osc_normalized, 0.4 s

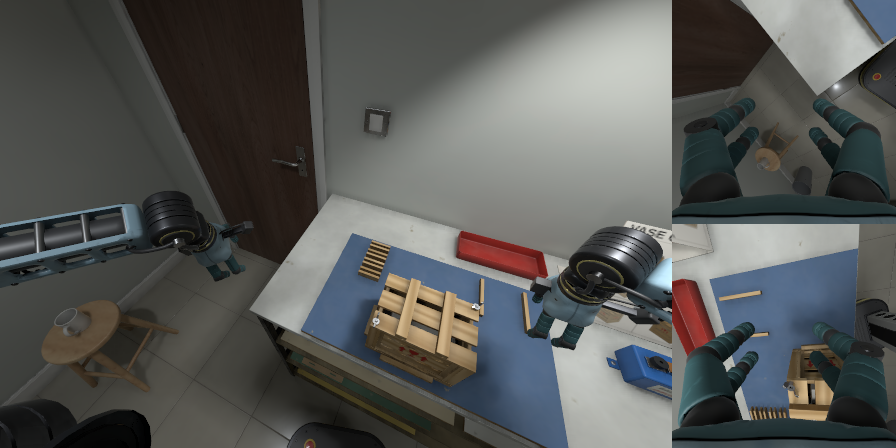R 384 -377 235, 7 -23 -97, -91 39 -15, 59, tips 19 -38 131, 19 38 131, -19 38 131, -19 -39 131. L 432 309 248, 37 7 -93, -80 -48 -36, 60, tips 18 38 131, 19 -38 131, -19 -38 131, -19 38 131. Base. Camera 132 10 712, 68 10 -72, 14 -99 0

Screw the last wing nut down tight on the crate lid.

[-0.193, -0.462, 0.028, -0.001, -0.253, -0.145, -0.08, 0.000, 0.000, 0.000, 0.000, 0.000, 0.000, 0.000, 0.000, 0.000, 0.000, 0.000, 0.000, 0.002, 0.000, -0.001, 0.000, 0.000, 0.000, -0.07, 0.000, 0.000, 0.000, 0.000, 0.000, 0.000, 0.000, 0.000, 0.000, 0.000, 0.000, 0.000, 0.000, 0.000, 0.000]
